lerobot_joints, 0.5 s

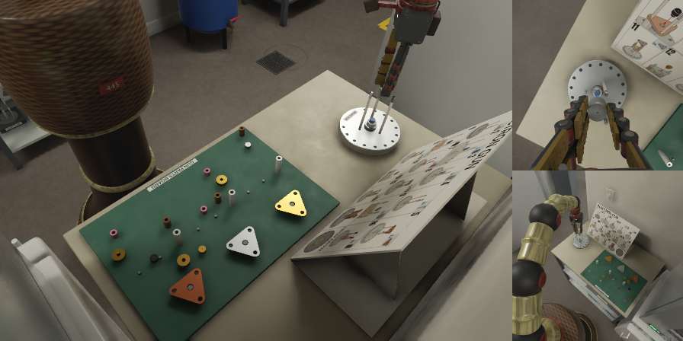R joints -34 50 22 55 0 54 0, 657 430 161, -1 -1 -100, 57 -82 0, 27. Torso joints 411. Base. Camera 935 -236 666, -45 44 -78, 68 73 2
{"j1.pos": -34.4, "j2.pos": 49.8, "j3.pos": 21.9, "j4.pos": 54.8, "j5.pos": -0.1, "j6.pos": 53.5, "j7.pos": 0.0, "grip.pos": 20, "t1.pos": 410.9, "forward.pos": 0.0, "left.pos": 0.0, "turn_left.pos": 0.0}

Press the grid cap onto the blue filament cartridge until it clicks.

{"j1.pos": -34.4, "j2.pos": 50.3, "j3.pos": 22.2, "j4.pos": 54.7, "j5.pos": -0.1, "j6.pos": 52.8, "j7.pos": 0.1, "grip.pos": 1, "t1.pos": 411.0, "forward.pos": 0.2, "left.pos": 0.0, "turn_left.pos": 0.0}
